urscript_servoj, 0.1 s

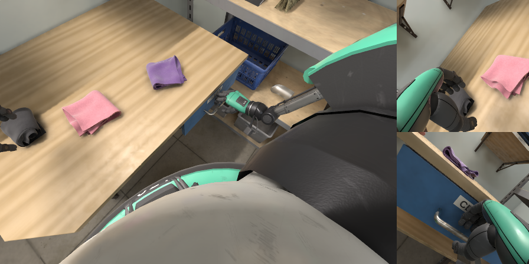R joints 70 79 -136 104 90 46 -20, 356 -333 712, 46 18 -87, 81 32 50, 32, tips 15 23 125, 21 70 125, 4 71 125, -12 70 122, -27 73 109. L joints 68 94 -74 139 47 -48 53, 424 265 954, 14 -2 -99, -98 16 -14, 62, tips 15 -9 125, 21 -86 126, 4 -86 126, -13 -86 122, -28 -88 109. Torso joints 265. Base. Head -30 62. Camera 97 -32 1294, 31 -23 -92, -50 -87 5
servoj([1.2266, 1.3854, -2.3777, 1.8094, 1.5794, 0.8094, -0.3424]) # right
rq_move(170) # right
set_thumb([0.015, 0.023, 0.125]) # right
set_index([0.021, 0.070, 0.125]) # right
set_middle([0.004, 0.071, 0.125]) # right
set_ring([-0.012, 0.070, 0.122]) # right
set_little([-0.027, 0.073, 0.109]) # right
servoj([1.1787, 1.6347, -1.2840, 2.4261, 0.8189, -0.8326, 0.9303]) # left
rq_move(90) # left
set_thumb([0.015, -0.009, 0.125]) # left
set_index([0.021, -0.086, 0.126]) # left
set_middle([0.004, -0.086, 0.126]) # left
set_ring([-0.013, -0.086, 0.122]) # left
set_little([-0.028, -0.088, 0.109]) # left
set_torso([0.265])
set_base([0.000, 0.000, 0.0000])
set_head([-0.5232, 1.0819])

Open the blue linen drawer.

servoj([1.1323, 1.3362, -2.2991, 1.7567, 1.5960, 0.8253, -0.3402]) # right
servoj([1.1764, 1.6339, -1.2865, 2.4251, 0.8140, -0.8306, 0.9326]) # left
rq_move(89) # left
set_little([-0.027, -0.088, 0.109]) # left
set_torso([0.266])
set_base([0.000, 0.000, -0.0001])
set_head([-0.5211, 1.0792])
